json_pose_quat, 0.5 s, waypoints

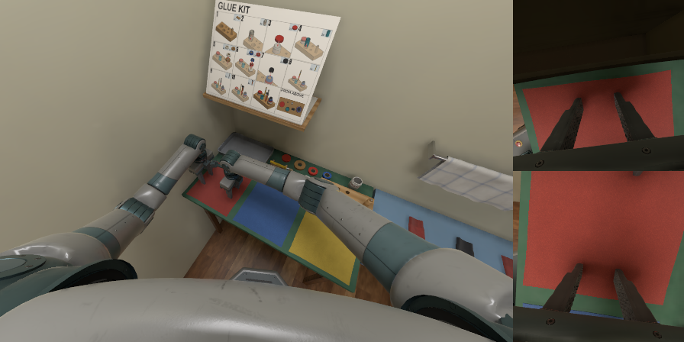R 548 168 14, 3 8 -100, 92 -39 0, 54. L 616 324 16, 2 5 -100, 92 -39 0, 54. Base. Head 6 54. Camera 129 10 799, 58 6 -81, 10 -100 0
{"right": {"position": [0.548, 0.168, 0.014], "rotation": [0.024, -0.834, -0.550, -0.037], "gripper": 0.054}, "left": {"position": [0.616, 0.324, 0.016], "rotation": [0.014, -0.833, -0.553, -0.021], "gripper": 0.054}, "base": [0.000, 0.000, 0.000], "head": [0.099, 0.947]}

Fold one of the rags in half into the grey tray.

{"right": {"position": [0.547, 0.168, 0.009], "rotation": [0.019, -0.831, -0.554, -0.042], "gripper": 0.055}, "left": {"position": [0.615, 0.323, 0.011], "rotation": [0.008, -0.832, -0.553, -0.026], "gripper": 0.055}, "head": [0.098, 0.944]}
